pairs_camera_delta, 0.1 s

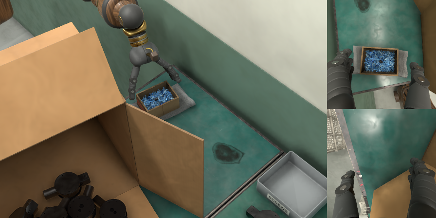R -575 447 1403, 5 62 79, 75 -55 38, 126, tips 0 -75 145, 23 74 147, 0 74 147, -23 74 147. L -30 -73 1727, 29 88 38, -88 40 -25, 126, tips 0 78 143, 23 -76 146, 0 -76 146, -23 -76 145. Camera 2166, -6 -62 -79

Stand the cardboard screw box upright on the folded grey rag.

R: position x=+0 y=+0 z=+0 | L: position x=-3 y=-14 z=-13 rotation rx=+1.9 ry=-1.0 rz=+0.6 thumb thumb_x=+0 thumb_y=+0 thumb_z=+0 index index_x=+0 index_y=+0 index_z=+0 middle middle_x=+0 middle_y=+0 middle_z=+0 ring ring_x=+0 ring_y=+0 ring_z=+0
